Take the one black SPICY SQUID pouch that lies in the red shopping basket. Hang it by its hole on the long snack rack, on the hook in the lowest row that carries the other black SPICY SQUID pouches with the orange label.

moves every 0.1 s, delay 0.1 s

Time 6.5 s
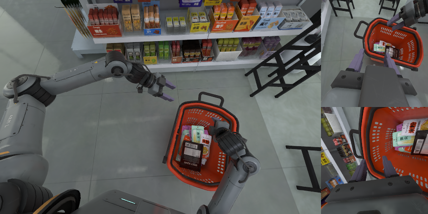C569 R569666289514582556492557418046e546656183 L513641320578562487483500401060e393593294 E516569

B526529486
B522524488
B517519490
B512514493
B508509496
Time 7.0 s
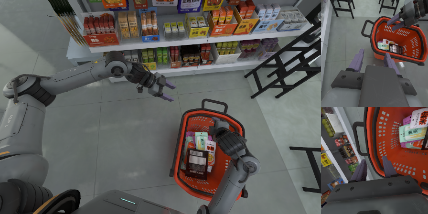C569 R570659292514582556492557418046e546648189 L514633324578562487483500401060e393585300 E516569

hold
hold
hold
hold
hold
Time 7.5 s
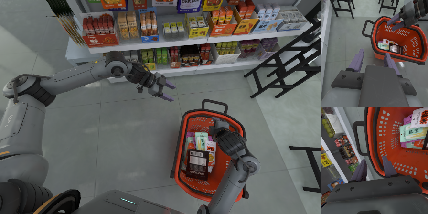C569 R573662289514582556492557418046e547651187 L517637321578562487483500401060e395589298 E516569

hold
hold
hold
hold
R500504497498500500504
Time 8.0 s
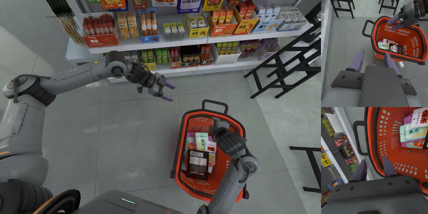C569 R572662290514582556492557418046e548652186 L516637321578562487483500401060e395589298 E516569

R498508496496500501500
R496515492494501501500
R495522488491501501500
R497528483487501502500
R495533479484501502500
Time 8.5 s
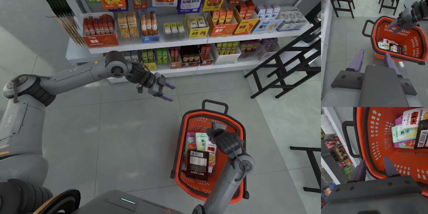C569 R571670285513588545490547412050e543651187 L517637321578562487483500401060e395589298 E516569

R492536478484502502500
R493537478483502502500
R495536478483502503500
R495536479483502503500
R494536480483501502500
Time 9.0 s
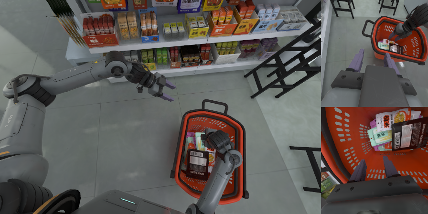C569 R567690273509598515485516402050e536650188 L517637321578562487483500401060e395589298 E516569

R495537481484501502500
R496538483485502503500
R496539485485502503500
R497540488485501502500
R498540490485501502500
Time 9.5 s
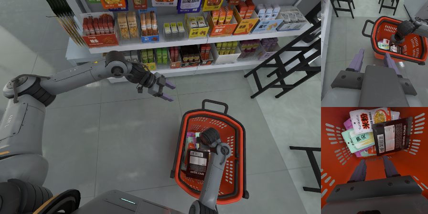C569 R565712263504599484483485403050e541651191 L516637321578562487483500401060e395589298 E516569

R498539491486501502500
R498538491487501502500
R498533491489501502500
R499526493491500502500
R499517495494500501500
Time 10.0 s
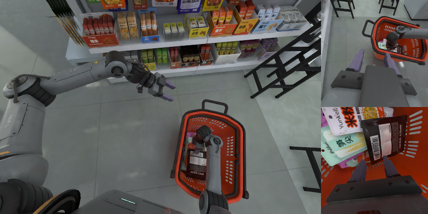C569 R564730259500592462482463409050e553651201 L516637321578562487483500401060e395589298 E516569

R499510497496500501500
R499505498
hold
hold
hold
